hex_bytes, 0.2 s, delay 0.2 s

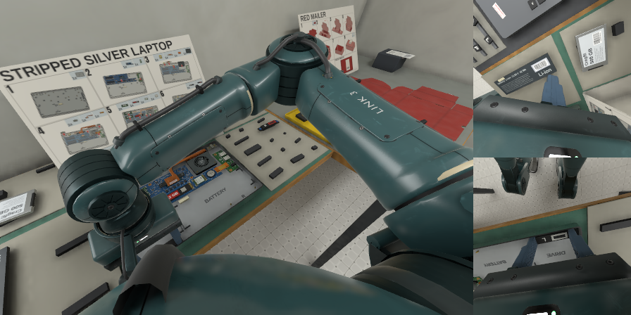R -147 373 120, 0 100 0, -79 0 -62, 63. L -462 291 113, 0 100 -1, 4 1 100, 0. Base. Head -20 46. Camera 401, 0 72 70, 100 0 0

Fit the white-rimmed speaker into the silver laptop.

8018017F18008008004B2800800800800800800FF1800800800800800
